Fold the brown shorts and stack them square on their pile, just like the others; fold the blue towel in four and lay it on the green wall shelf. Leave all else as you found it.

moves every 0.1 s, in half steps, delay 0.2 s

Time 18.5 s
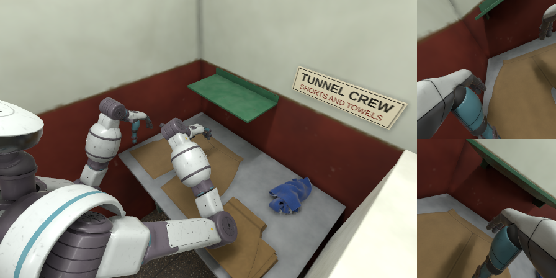C542 R485698460513598513569482570111t522492653i530623655m506624654e509699340 L408690472500600501460500408111t522508653i530377655m506376654e349724397

R482534589500508503500t500511500i500490500m500489500 L476528514499504498500t500489500i500510500m500511500e425496511
R481538591498508504500t500511500i500489500m500489500 L474532516499504498500t500489500i500510500m500511500e441502500
R485536594498508504500t500511500i500489500m500489500 L475534517499506498500t500489500i500511500m500511500
R489534593498508504500t500502500i500500499m500499500 L477536516500506500500t500498500i500499500m500501500
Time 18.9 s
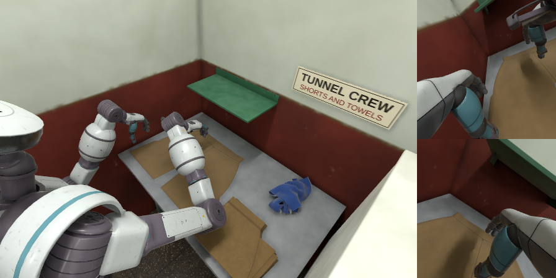C542 R481705478510599510573486567084t522506653i530610655m506610654e500699354 L404696474500600500457500410084t522494653i530390655m506390654e334723400

R493534591498508504500t500510500i500495500m500497500 L479538515502506499500t500490500i500505500m500503500
R493532588498508504500t500501500i500498500m500498500 L479538512t500499500i500502500m500502500
R495532584498508504500t500504500i500494500m500495500e453468562 L479540512500504500500t500496500i500503500m500505500
R497528580500508503500t500503500m500498500e456462560 L481540511500506500500t500501500m500501500
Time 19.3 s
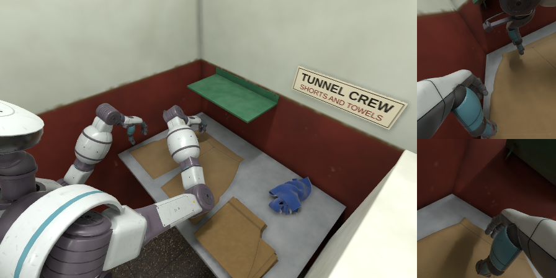C542 R479712497507600506578491563068t522515653i530603655m506604654e488696369 L399704478500600500454500411068t522485653i530396655m506396654e326725397

R502524577500510503500t500513499i500492499m500496499 L485540510500506500500t500491499i500506499m500502499
R503524571501508504500t500499500i500499500m500499500 L487540509500504500500t499500500i500501500m500501500
R506520564501508504500t500497500i500501500m500499500 L487538509500504500500t500498500i500501500m500502500
R509520558500508503500 L489538508t500504500i500499500
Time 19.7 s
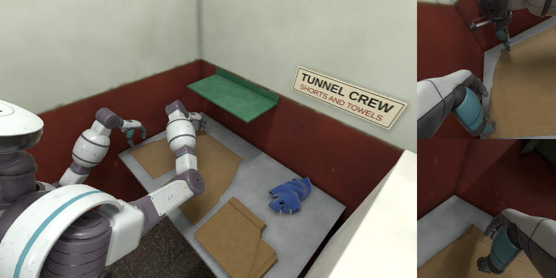C542 R478718513504600503582495558055t522522653i530596654m506600654e478688382 L396712480500600500450500413060t522481653i530401655m506399654e321727393

R510514552500506503500 L490534507500504497500t500502500
R511514546500506503500 L491534504499504498500
R510510539500506503500 L493528505500504500500
R509508530e480454534 L497524502
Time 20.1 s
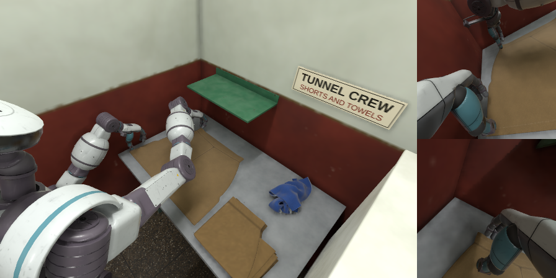C542 R479722525501600500584499554061t522517653i530599654m506600654e468678393 L393720482500600500448500415062t521483653i530401655m506401654e317728389

R507504517500502500500e494470516 L498514501
R505500507
hold
hold
